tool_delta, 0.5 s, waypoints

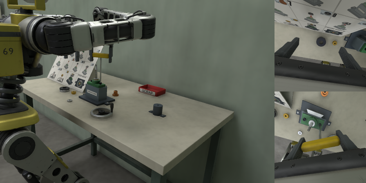R -167 168 1032, 0 100 1, 99 0 -15, 83. L -372 203 1231, 0 100 0, 75 0 -66, 110. Base. Camera 388, 2 30 95, 100 -6 0

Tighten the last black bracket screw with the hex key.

R498499504500499625490 L500500500500500500501
